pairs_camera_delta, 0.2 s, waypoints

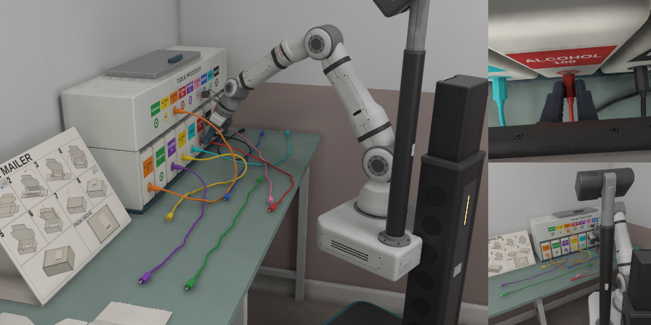R -134 -81 2044, -48 76 43, 26 -34 90, 14. Base. Camera 713, 0 -94 -35

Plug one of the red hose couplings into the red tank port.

position x=-15 y=+0 z=+5 rotation rx=+0.6 ry=-0.3 rz=+1.2 grip=-14 | base forward=+0 left=+0 turn_left=+0.0
